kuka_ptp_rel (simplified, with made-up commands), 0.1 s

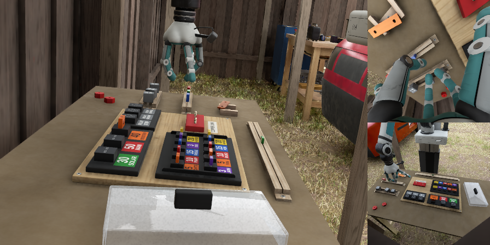R joints 19 44 99 0 37 -17, 584 -177 959, 0 0 -100, 100 -4 0, 26, tips 0 -21 146, 113 -37 129, 12 17 146, -12 17 147, -113 -37 129. Torso joints 814. Base. Camera 592 1028 1153, -3 -96 -26, -100 0 8

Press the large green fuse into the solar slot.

PTP_REL {A1 2.25, A2 0.35, A3 -0.52, A4 0.02, A5 0.17, A6 -2.27}
GRIP(26.6)
